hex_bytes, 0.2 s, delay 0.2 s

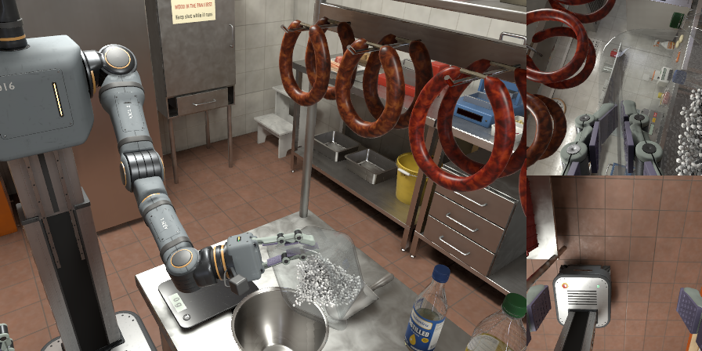R -427 583 375, 0 100 0, -83 0 -55, 106. L 91 501 601, 97 -23 8, 24 95 -21, 12. Camera 823, 1 51 86, 100 -2 0

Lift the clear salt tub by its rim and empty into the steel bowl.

80080080080080080000086180379887F8A9865FF7
